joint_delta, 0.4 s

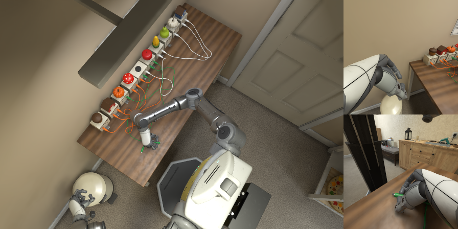R joints 39 34 -53 103 99 -95 -39, 393 -96 2, -48 -26 -84, -47 88 0, 0, tips 18 39 121, 19 60 122, 7 48 69, -11 46 61. L joints 0 69 -1 132 69 -55 53, 520 337 202, 0 -54 -84, -100 0 0, 5, tips 17 -36 122, 18 -66 124, 7 -47 80, -11 -44 72. Torso joints 767. Base. Camera 245 128 1513, 11 -27 -96, -84 -54 6

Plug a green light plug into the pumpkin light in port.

R501510511519510503524500t502520492i504482489m500500499r500500500 L500500500501500500500499t500500500i500501500m500500500r500500500
